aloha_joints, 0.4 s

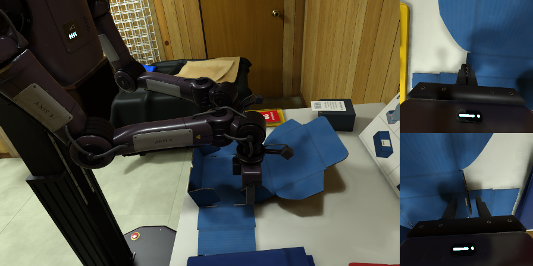R joints 16 -6 -15 69 26 -90 -9, 508 -123 852, -7 0 -100, -2 -100 0, 44. L joints 8 6 -24 80 0 -66 25, 536 112 844, 35 0 -94, 0 -100 0, 3. Torso joints 885. Base. Camera 486 -655 1405, -13 83 -54, 99 6 -15
[0.137, 0.100, -0.419, 1.401, -0.007, -1.156, 0.434, 0.02, 0.285, -0.101, -0.261, 1.204, 0.447, -1.569, -0.151, 0.40, 0.885, 0.000, 0.000, 0.000]

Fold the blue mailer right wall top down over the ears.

[0.037, 0.280, -0.649, 1.526, 0.246, -0.856, 0.486, 0.00, 0.286, -0.101, -0.260, 1.203, 0.447, -1.569, -0.151, 0.40, 0.885, 0.000, 0.000, 0.000]
